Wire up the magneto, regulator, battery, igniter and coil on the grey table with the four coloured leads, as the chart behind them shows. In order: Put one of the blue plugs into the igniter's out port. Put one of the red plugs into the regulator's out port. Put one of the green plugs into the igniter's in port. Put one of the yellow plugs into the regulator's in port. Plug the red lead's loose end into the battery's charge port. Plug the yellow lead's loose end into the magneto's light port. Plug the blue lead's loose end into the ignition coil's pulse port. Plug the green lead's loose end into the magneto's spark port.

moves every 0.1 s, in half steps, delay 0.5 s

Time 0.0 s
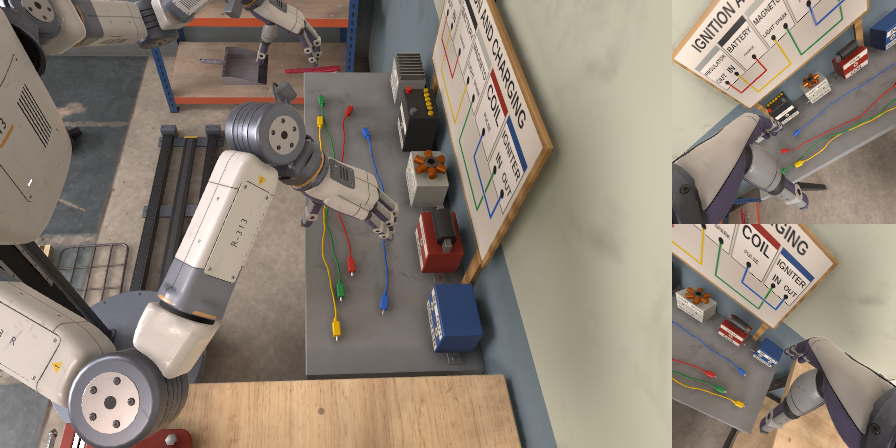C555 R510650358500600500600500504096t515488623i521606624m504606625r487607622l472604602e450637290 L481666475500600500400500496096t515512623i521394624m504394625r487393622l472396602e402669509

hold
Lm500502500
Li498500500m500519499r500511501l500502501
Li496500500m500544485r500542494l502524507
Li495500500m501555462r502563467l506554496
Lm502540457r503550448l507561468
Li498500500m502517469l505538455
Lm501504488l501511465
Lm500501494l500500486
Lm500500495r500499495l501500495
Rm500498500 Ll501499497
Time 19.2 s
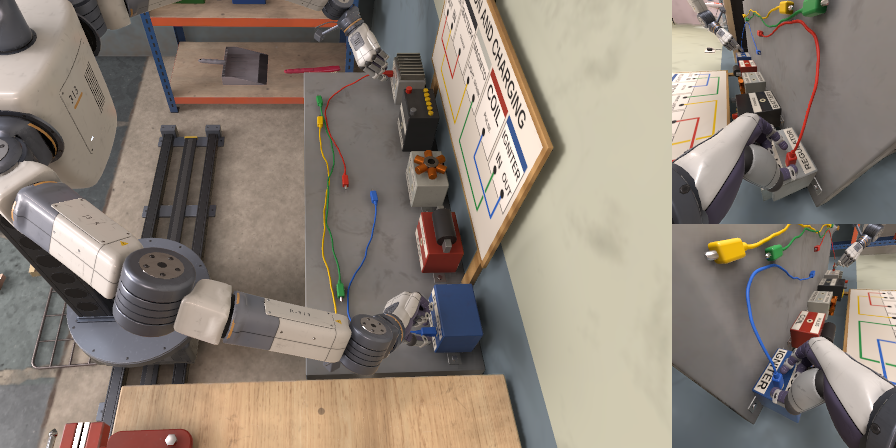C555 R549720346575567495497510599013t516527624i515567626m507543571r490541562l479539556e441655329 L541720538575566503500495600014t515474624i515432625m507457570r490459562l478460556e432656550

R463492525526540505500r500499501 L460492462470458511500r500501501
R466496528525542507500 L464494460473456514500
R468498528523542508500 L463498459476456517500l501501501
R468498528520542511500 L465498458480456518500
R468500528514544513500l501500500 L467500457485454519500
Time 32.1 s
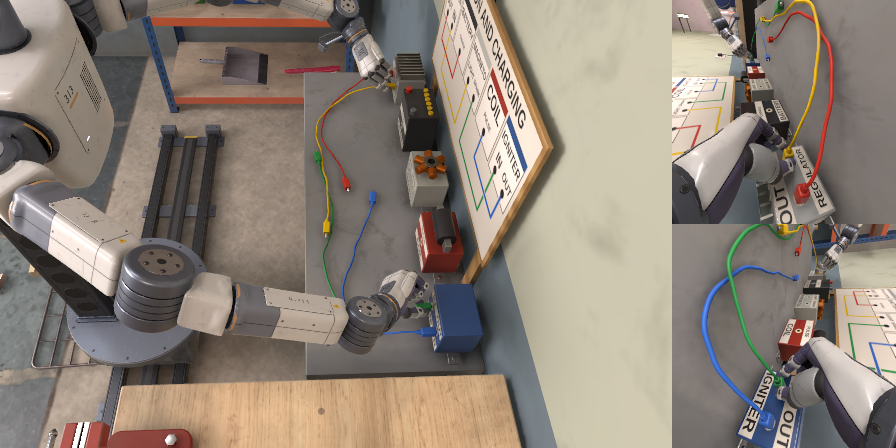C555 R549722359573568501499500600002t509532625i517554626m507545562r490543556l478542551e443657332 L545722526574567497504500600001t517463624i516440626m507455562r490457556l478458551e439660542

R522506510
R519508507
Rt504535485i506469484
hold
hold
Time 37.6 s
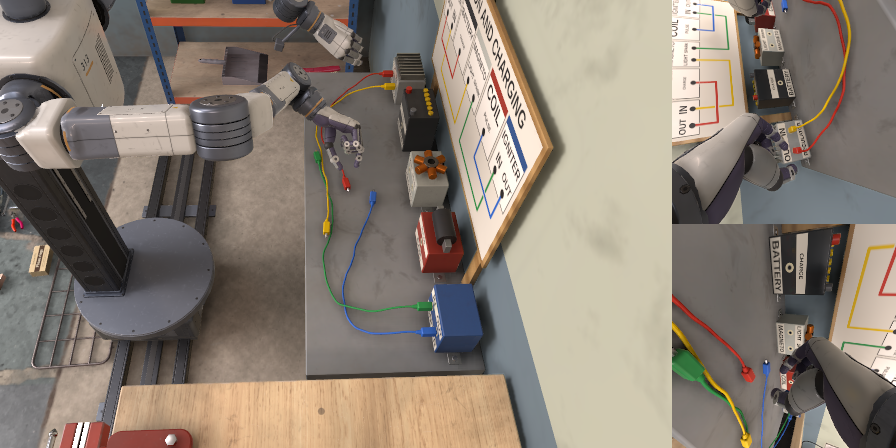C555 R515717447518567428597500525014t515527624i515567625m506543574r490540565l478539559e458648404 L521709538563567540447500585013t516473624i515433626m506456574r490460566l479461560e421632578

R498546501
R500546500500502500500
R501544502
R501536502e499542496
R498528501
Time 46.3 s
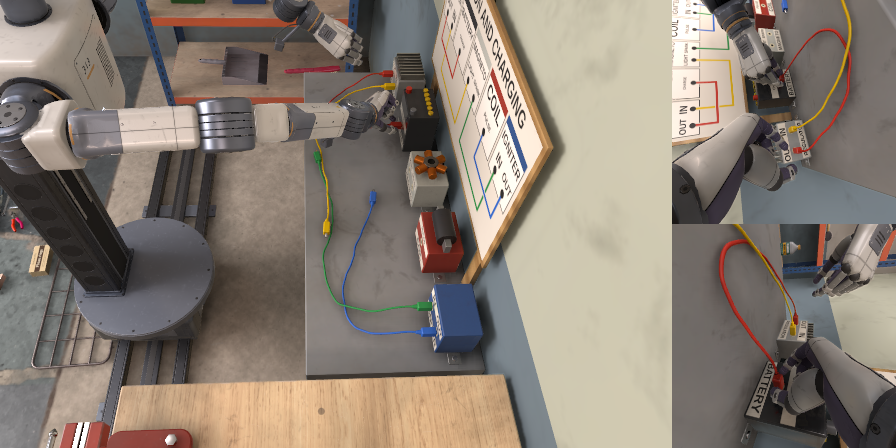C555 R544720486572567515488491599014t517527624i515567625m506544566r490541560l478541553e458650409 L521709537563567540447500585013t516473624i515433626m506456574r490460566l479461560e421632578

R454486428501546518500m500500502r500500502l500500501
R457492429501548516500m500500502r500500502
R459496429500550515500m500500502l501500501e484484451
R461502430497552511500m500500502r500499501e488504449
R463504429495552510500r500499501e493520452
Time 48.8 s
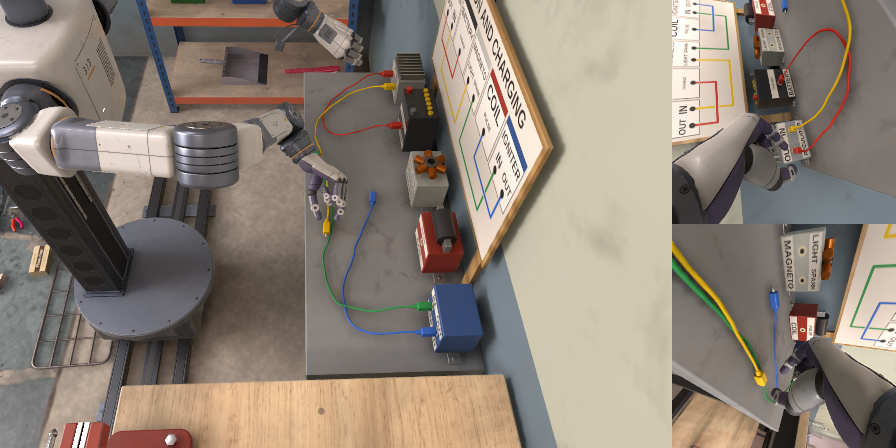C555 R504723414498567426600500497013t515527624i515567625m506543574r490540566l479540559e455644385 L521709537563567540447500585013t516473624i515433626m506456574r490460566l479461560e421632578

R502530499500504500500
R502536499
R500534500500502500500
R500524500
R499518498
hold
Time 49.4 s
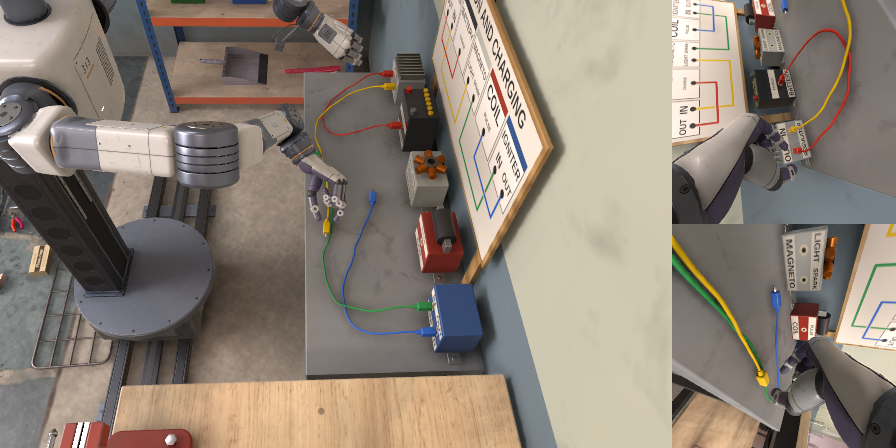C555 R504725414497567426600500496013t515527624i515567625m506543574r490540566l479540559e456645386 L521709537563567540447500585013t515473624i515433626m506456574r490460566l479461560e421631578

hold
Rt500502500i500497500
Rt501504499i501495499m500501498r500500498l500500498
Ri500496499m500500497r500500497
Rt500502500i500497499m500500497r500500497l500500497
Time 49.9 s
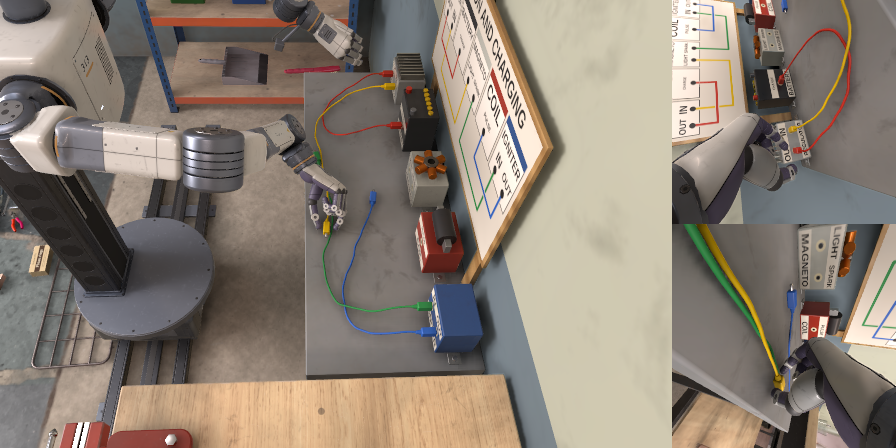C555 R504731414496567426600500495013t515527624i515567625m506543574r490540566l479540559e456650387 L521709537563567540447500585013t516473624i515433626m506456574r490460566l479461560e421632578

Rm500500497r500500497
Rt500496501i500504501m500500502r500500502l500500502
Rt500495501m500500502r500500502l500499503
Rt500495501
Rt500503501i500497501m500500503r500500502
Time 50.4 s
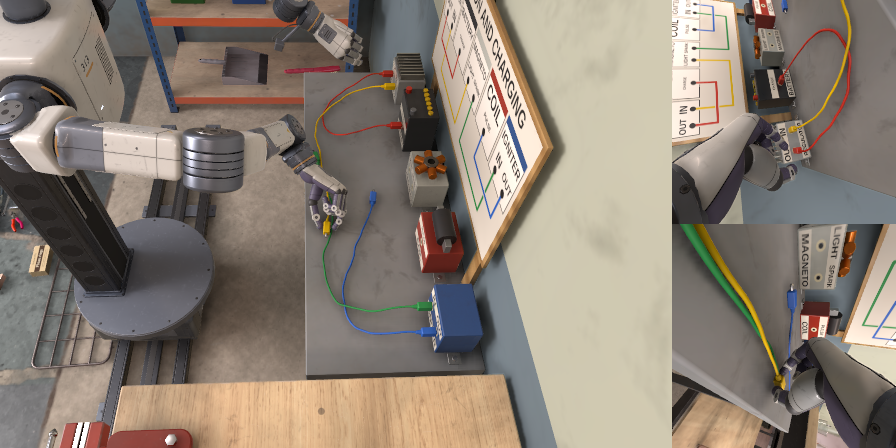C555 R504732414496567426600500495008t515530623i516563624m507543571r490540563l479540557e456650387 L521709537563567540447500585013t516473624i515433626m506456574r490460566l479461560e421632578

Rt500506500
Rt500507500i500495500
R500502500t500506500i500492500
Rt500505500
Rt500500499i501491499
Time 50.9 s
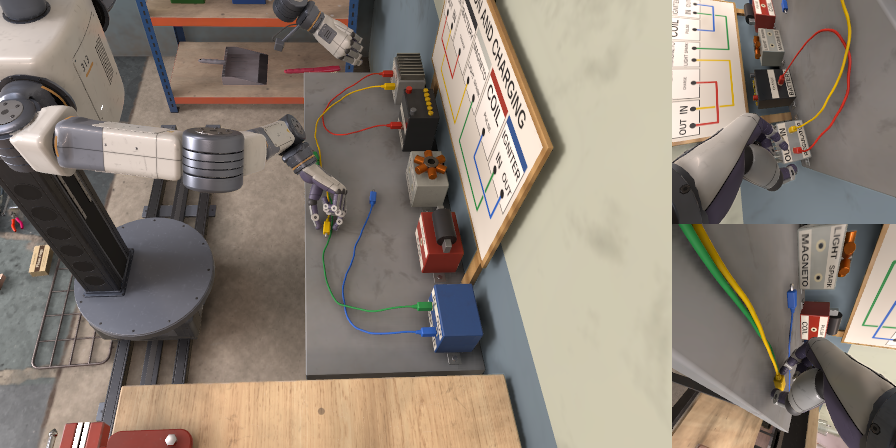C555 R504731414496567426600500495014t515526624i516566625m507543572r490540565l479539559e456650387 L521709537563567540447500585013t516473624i515433626m506456574r490460566l479461560e421632578

Ri502489498
Rt501500499i502489498
Rt501505499i501492498
Rt502513497i502486495m500500498r500501498l500501499
Rt503520494i504480492m500500497r500500497l501500497
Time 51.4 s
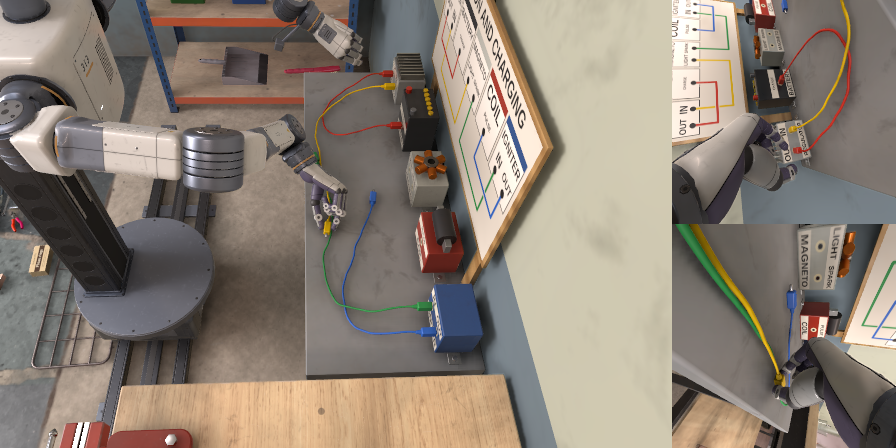C555 R504731414497567426600500495005t514532625i515561627m507543575r490540566l479539559e456650387 L521709537563567540447500585013t516473624i515433626m506456574r490460566l479461560e421632578

Rt503522493i504478490m500500497r500500497l501501497
Rm500500497r500500497
Rm500500497r500500497l501500498
R500506500i501478491m500500497r500500497l500500498
R501492504502494501500m500500497r500500497l500500498
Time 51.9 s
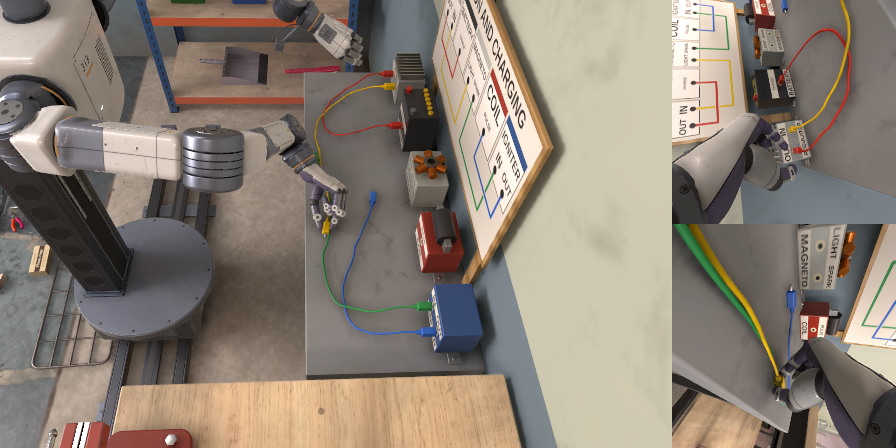C555 R504731413497567425600499495003t514532624i517557627m507543573r490540564l479539558e456650387 L521709537563567540447500585013t516473624i515433626m506456574r490460566l479461560e421632578

R504476507506488498500
R510466514510478499500t504515496i502484494m500500497r500501497l500501498
R516466518513470501500t504510497i502488496m500500497l500501498e488464466
R522472525517460501500m500500497l500501498e484464459
R525476528520454503500t503511497m500501498r499501499e480468452
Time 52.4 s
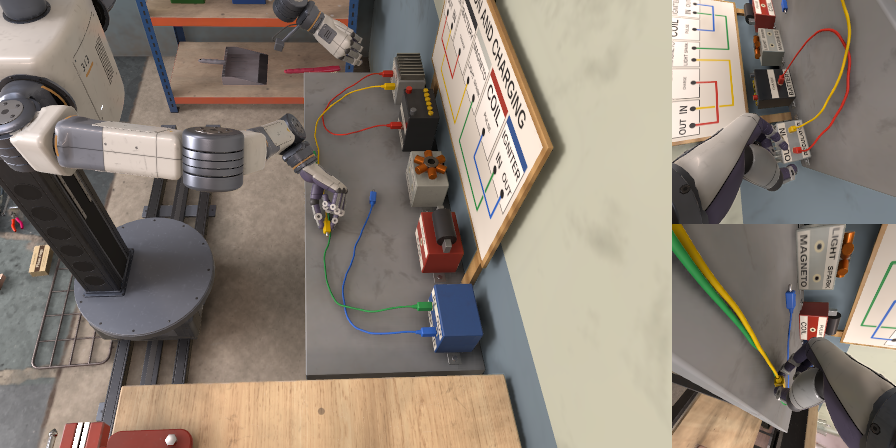C555 R504730414498567426600500497003t512532624i516556626m507543568r490540560l479540554e456649387 L521709537563567540447500585013t516473624i515433626m506456574r490460566l479461560e421632578

R526478532520450503500t502513497m500501498l500501499e477484442
R528480534519448501500t502515496i502486495r499501499e477510434
R530486533516446499500t502516496i502484494m500501499r500501499e479520441
R534488532514446498500t503518495i503482493r500502499e481510454
R535490534511444495500t503520494i503480492e484506467
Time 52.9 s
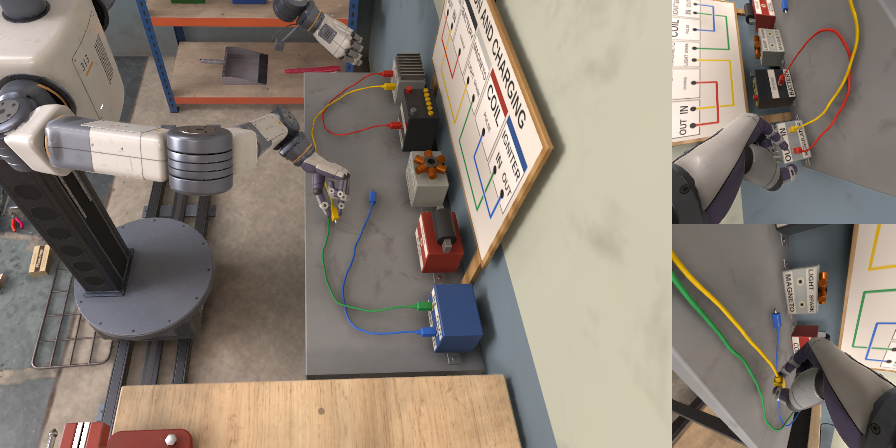C555 R510723420518576437596499526004t514531624i516556626m507544564r490541557l479541552e453641378 L521709537563567540447500585013t516473624i515433626m506456574r490460566l479461560e421632578

R535494534509444493500t503521493i503478491e489508476
R535496534506444492500e494506487
R536498531501446489500e499504498
R538502533499446488500t506521493e505502509
R539504535494446487500
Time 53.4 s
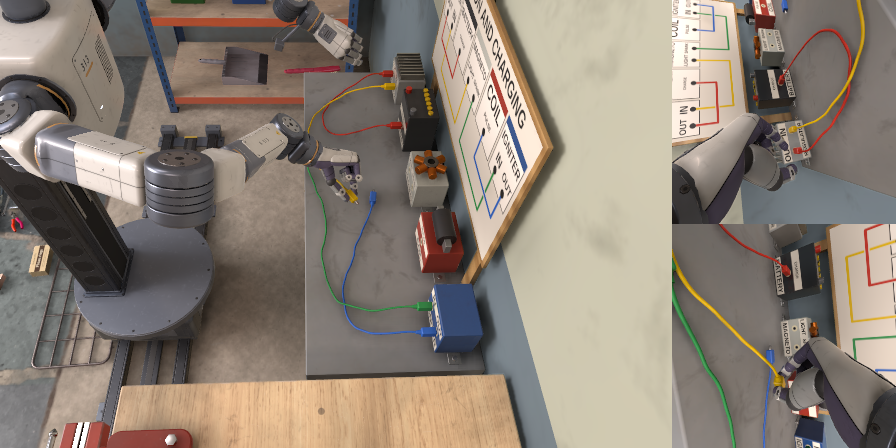C555 R519719430543582463573492568004t513532625i517556627m507545563r490543556l478542551e448642365 L521709537563567540447500585013t516473624i515433626m506456574r490460566l479461560e421632578

R540504532492446486500
R540506532489448484500t509520493i499479490
R539510528487456485500
R536512525488464487500
R533516520489474491500t507519494i502483493
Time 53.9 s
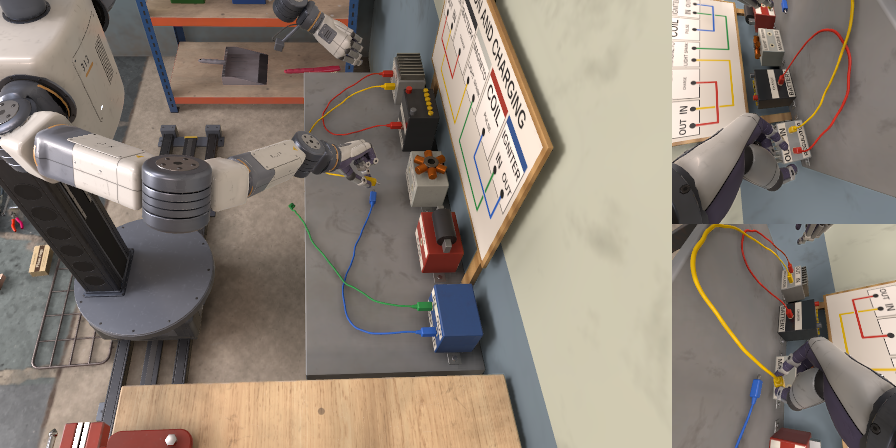C555 R529719440562577490530488595002t510533624i521555626m507545563r490543556l478542551e448642366 L521709537563567540447500585013t516473624i515433626m506456574r490460566l479461560e421632578

R529518513491484492500t504514496i502489496
R519510507t502512497i502491497
R507504502499498498500t500512497
R500500500i502489497
Ri501489496
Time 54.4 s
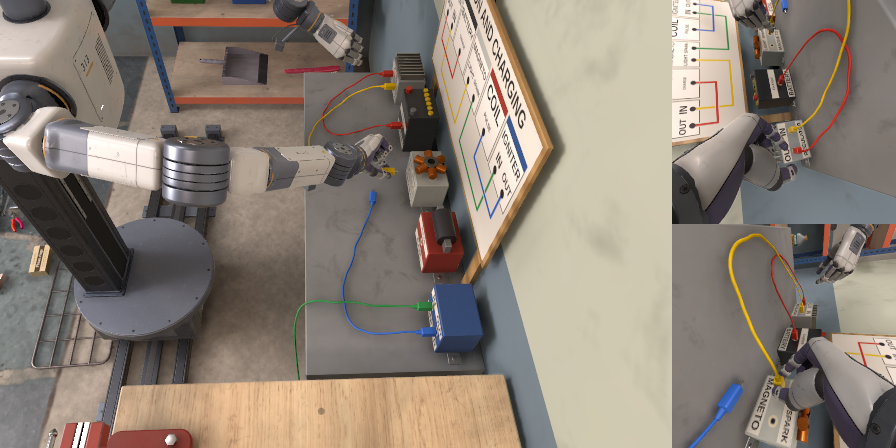C555 R540721447572569507493498600004t516531625i516555626m507545563r490543556l478542551e453644378 L521709537563567540447500585013t516473624i515433626m506456574r490460566l479461560e421632578

hold
hold
hold
hold
Rt499511497i502488496
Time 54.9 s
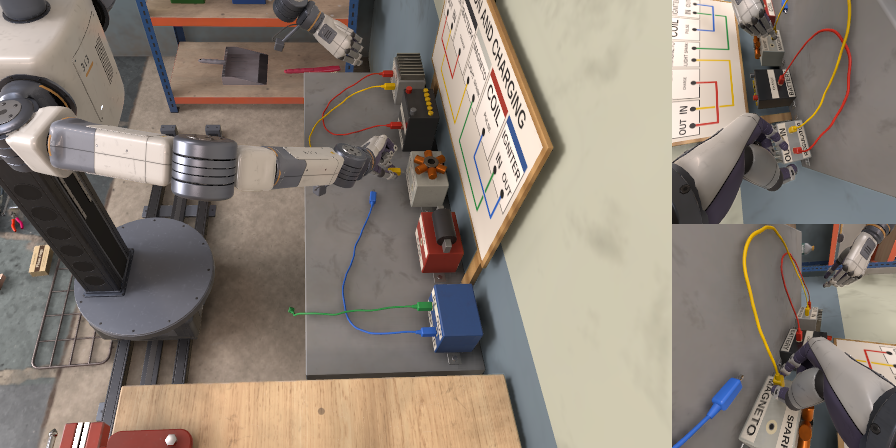C555 R542723448573568508489500599005t516532625i516557627m507545563r490543556l478542551e454646380 L521709537563567540447500585013t516473624i515433626m506456574r490460566l479461560e421632578

hold
hold
hold
hold
hold
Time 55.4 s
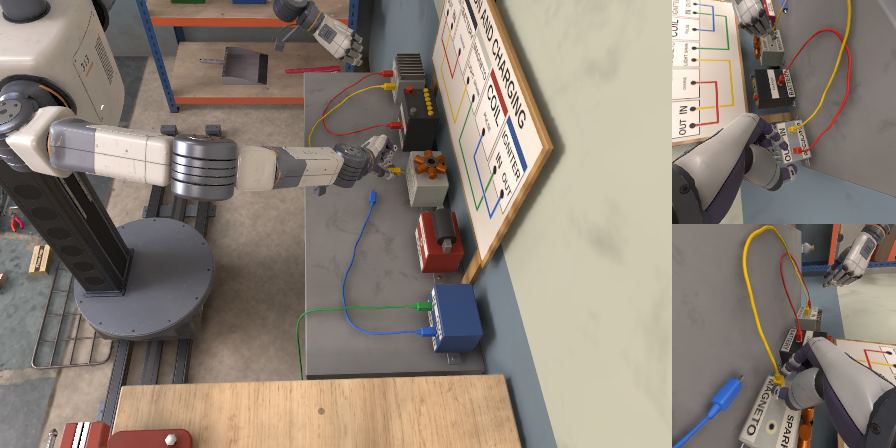C555 R542723448573568508489500599005t516531625i516557626m507545563r490543556l478542551e454646380 L521709537563567540447500585013t516473624i515433626m506456574r490460566l479461560e421632578

hold
hold
R507498502
R512498505
R512498505
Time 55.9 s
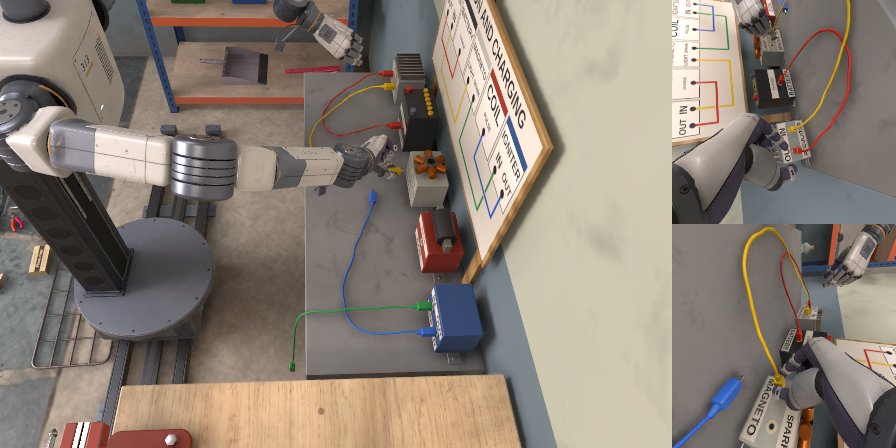C555 R542723448573568508489500599005t514531625i516556626m507545563r490543556l478542551e454646380 L521709537563567540447500585013t516473624i515433626m506456574r490460566l479461560e421632578

R509500502
R508500500
R508500500
hold
Rt499511497
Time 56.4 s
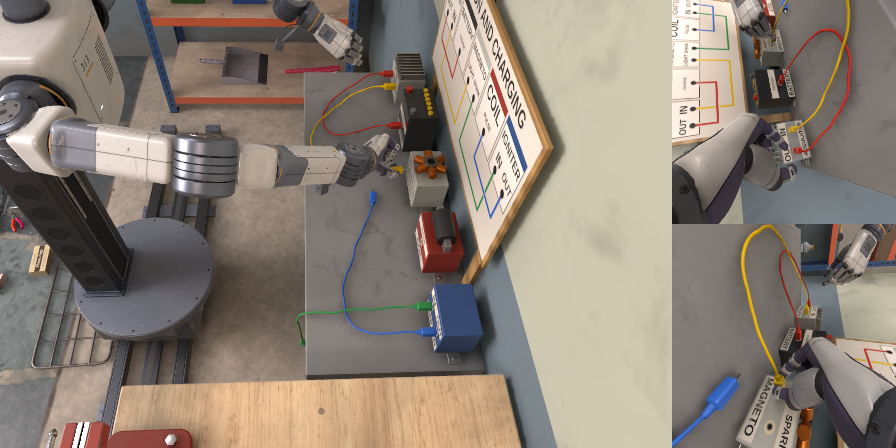C555 R544722449573568508489500599005t514531625i516556626m507545563r490543556l478542551e455646382 L521709537563567540447500585013t516473624i515433626m506456574r490460566l479461560e421632578

Rt499513496i502486495
Rt499512497i502487496
Rt500514496i503485495
Rt501516495i503483494
Rt501518494i503482493
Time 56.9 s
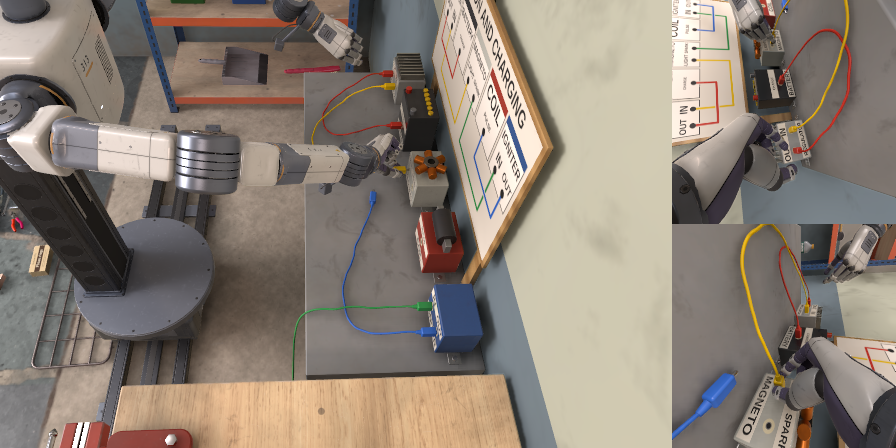C555 R545722449573568508489500599005t514531625i516556626m507545563r490543556l478542551e455647383 L521709537563567540447500585013t516473624i515433626m506456574r490460566l479461560e421632578

Rt501516495i502484494
Rt501518494i503482493
Rt501520494i503480492
Rt501518494i502482493
Rt502512497i499488496
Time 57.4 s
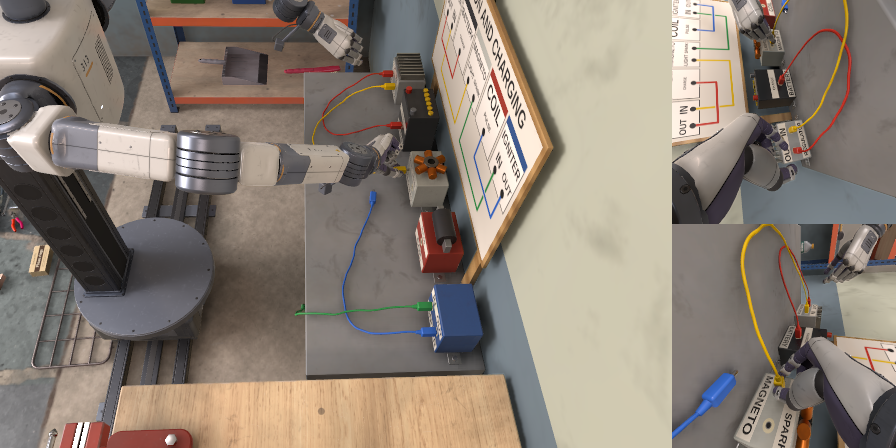C555 R545722449573568508489500599004t513532625i516556626m507545563r490543556l478542551e455647383 L521709537563567540447500585013t516473624i515433626m506456574r490460566l479461560e421632578

Rt504513496i499487495
Rt504515496i501485494
Rt504517495i502483493
R504500501t504524491i503476489
R508500500t505530488i505471486
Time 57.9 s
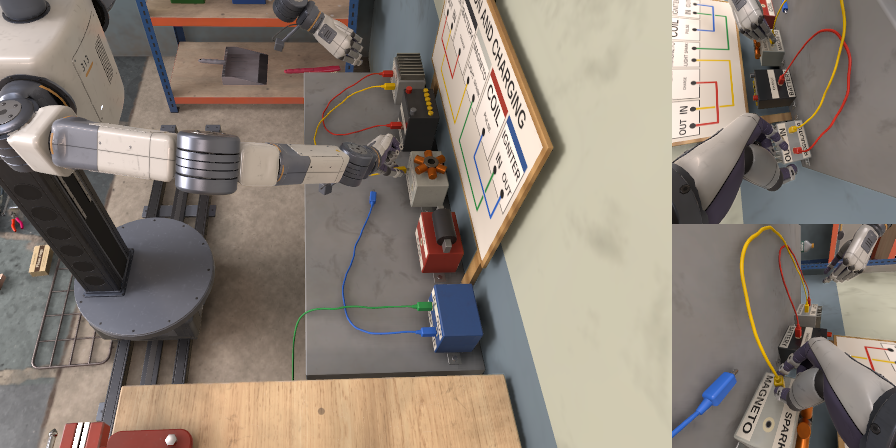C555 R545722449573568508490500599004t511532624i517556627m507545563r490543556l478542551e455647383 L521709537563567540447500585013t516473624i515433626m506456574r490460566l479461560e421632578

R510502499t505531487i504471485
R513502501t505530488
R516502499
R516500499
R518500499
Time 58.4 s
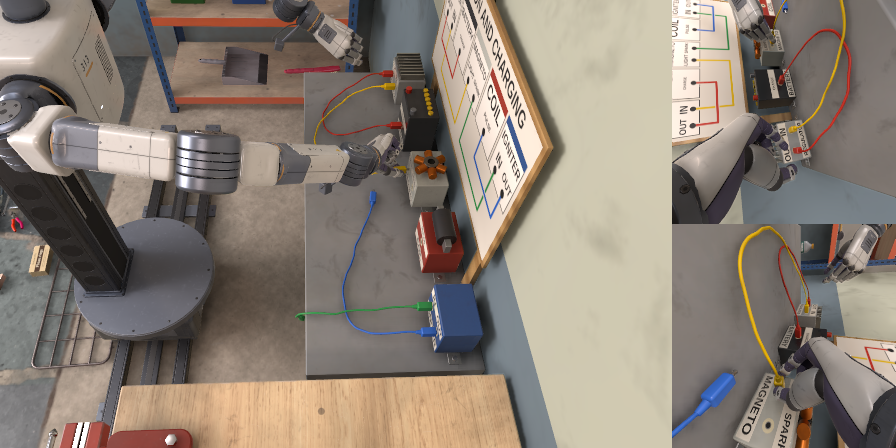C555 R545722449573568508489500599003t513532624i518555626m507545563r490543556l478542551e455647384 L521709537563567540447500585013t516473624i515433626m506456574r490460566l479461560e421632578

R522502498
hold
hold
R517502495
hold
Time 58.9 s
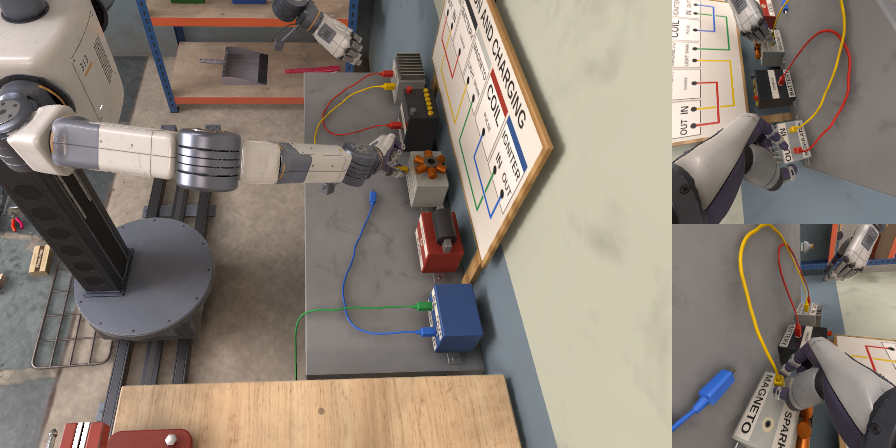C555 R547722449573568508489499599004t514532625i517555626m507545563r490543556l478542551e456648385 L521709537563567540447500585013t516473624i515433626m506456574r490460566l479461560e421632578

hold
hold
hold
hold
hold
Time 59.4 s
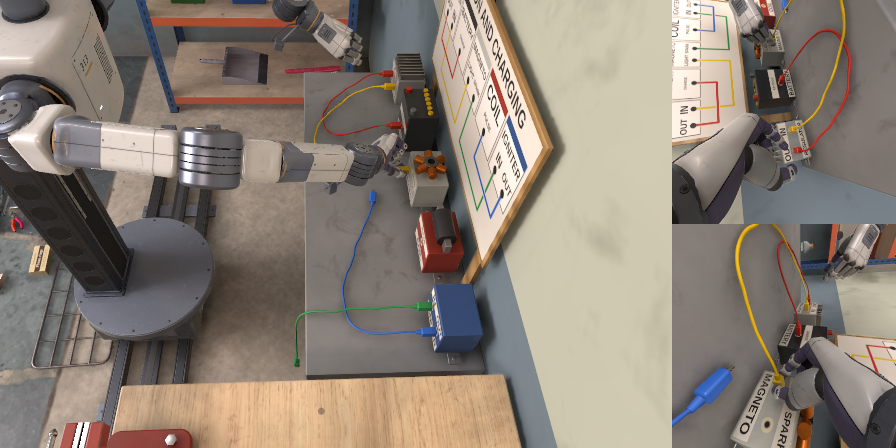C555 R548722449573568509489499599004t516532625i517555626m507545563r490543556l478542551e456648386 L521709537563567540447500585013t516473624i515433626m506456574r490460566l479461560e421632578

hold
hold
hold
hold
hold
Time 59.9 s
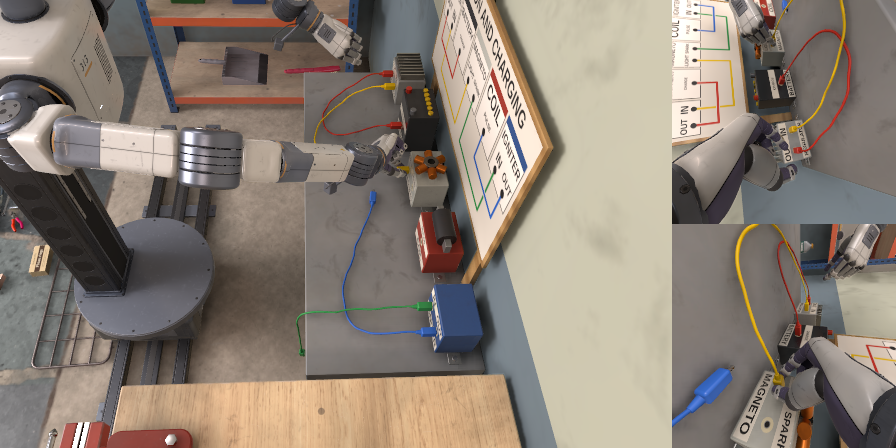C555 R548722449573568509489499599004t516532625i517555626m507545563r490543556l478542551e456648386 L521709537563567540447500585013t516473624i515433626m506456574r490460566l479461560e421632578

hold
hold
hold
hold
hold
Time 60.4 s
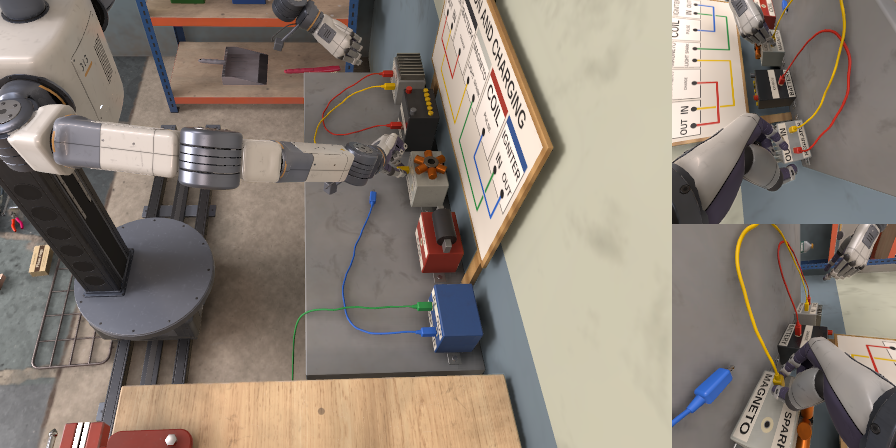C555 R548722449573568509489499599004t516532625i517555626m507545563r490543556l478542551e456648386 L521709537563567540447500585013t516473624i515433626m506456574r490460566l479461560e421632578

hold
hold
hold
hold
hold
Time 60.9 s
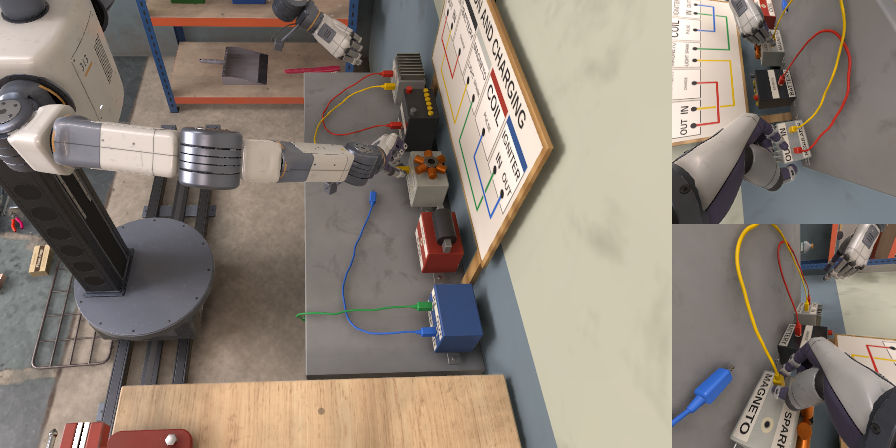C555 R548722449573568509489499599004t516532625i517555626m507545563r490543556l478542551e456648386 L521709537563567540447500585013t516473624i515433626m506456574r490460566l479461560e421632578

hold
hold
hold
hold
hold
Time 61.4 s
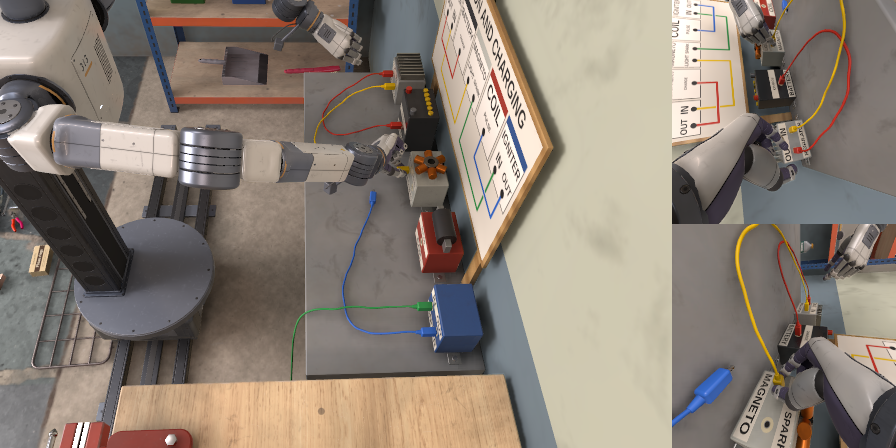C555 R548722449573568509489499599003t516532625i517555626m507545563r490543556l478542551e456648386 L521709537563567540447500585013t516473624i515433626m506456574r490460566l479461560e421632578

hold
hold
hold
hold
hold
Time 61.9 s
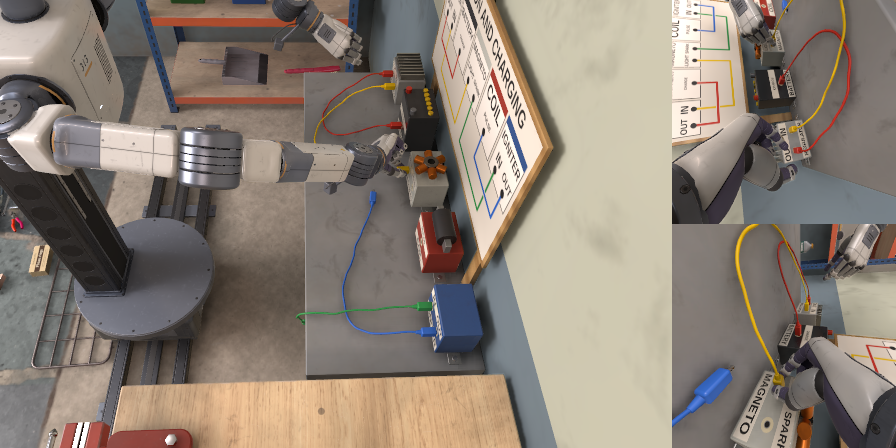C555 R548722449573568509489499599004t516532625i517555626m507545563r490543556l478542551e456648386 L521709537563567540447500585013t516473624i515433626m506456574r490460566l479461560e421632578

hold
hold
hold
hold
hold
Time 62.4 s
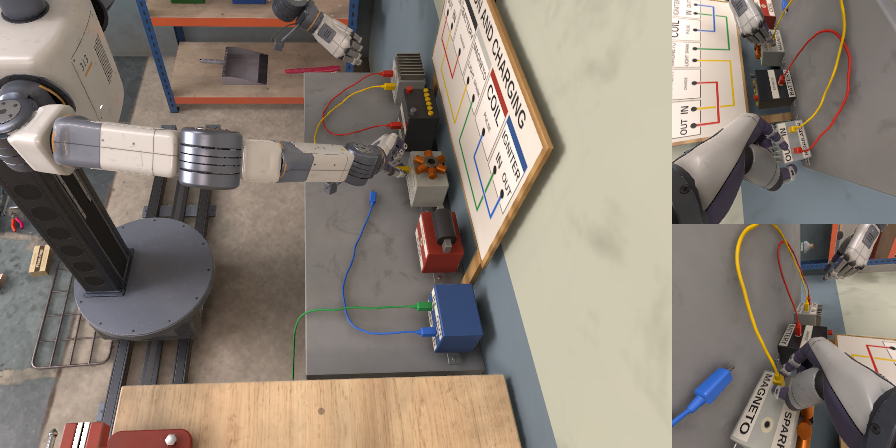C555 R548722449573568509489499599003t516532625i517555626m507545563r490543556l478542551e456648386 L521709537563567540447500585013t516473624i515433626m506456574r490460566l479461560e421632578

Rt500530488i505470485
hold
hold
hold
hold
